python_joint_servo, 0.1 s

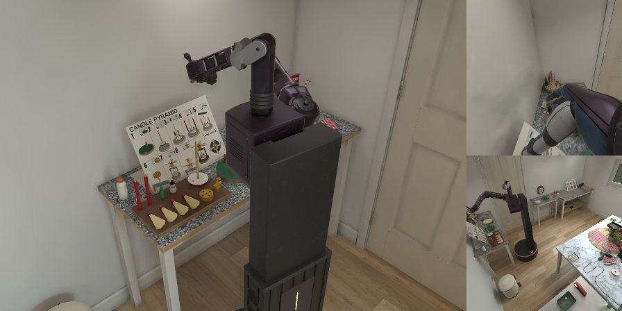R joints 112 13 -132 74 -115 78 -5, 685 -164 1184, 74 -3 -67, -4 -100 0, 61, tips 13 -11 103, 13 89 104, 5 37 63, -8 34 56, -18 33 50. Torso joints 785. Base. Camera -803 628 1949, 70 -44 -57, -54 -84 -1
arm.servo_j([1.962, 0.233, -2.310, 1.297, -2.012, 1.363, -0.092])
arm.gripper.move(0.061)
arm.move_thumb(0.013, -0.011, 0.103)
arm.move_index(0.013, 0.089, 0.104)
arm.move_middle(0.005, 0.037, 0.063)
arm.move_ring(-0.008, 0.034, 0.056)
arm.move_little(-0.018, 0.033, 0.050)
torso.move(0.785)
base.move(0.000, 0.000, 0.000)

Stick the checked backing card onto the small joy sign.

arm.servo_j([1.962, 0.231, -2.310, 1.296, -2.012, 1.365, -0.092])
arm.move_thumb(0.013, -0.010, 0.103)
arm.move_middle(0.005, 0.036, 0.063)
arm.move_ring(-0.009, 0.034, 0.055)
arm.move_little(-0.017, 0.032, 0.050)
base.move(0.012, -0.058, 0.021)
